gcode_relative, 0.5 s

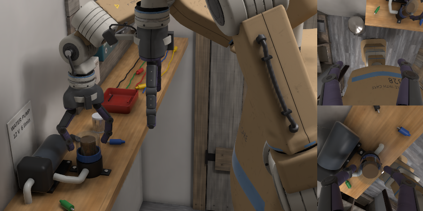R 452 -137 83, 0 0 -100, -89 -46 0, 64, tips 0 -41 146, 0 40 147. L 278 59 285, 0 0 -100, 0 -100 0, 126, tips 0 75 146, 0 -74 147. Base. Camera 210 928 707, 6 -89 -44, -100 -6 -1

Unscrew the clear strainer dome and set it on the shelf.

T1 G91 G1 X-0.4 Y0.2 Z0.2 A0.1 B0.0 C-59.9 S64.2
T2 G91 G1 X-0.2 Y0.3 Z0.1
